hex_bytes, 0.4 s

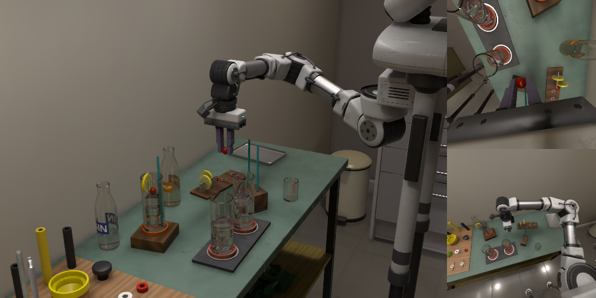R -1 623 1487, 1 100 -1, -86 1 51, 19. Base. Camera 1701, 0 39 92, 100 1 0

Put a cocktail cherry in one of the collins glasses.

C145EA8687FE8087B9D7F800800800
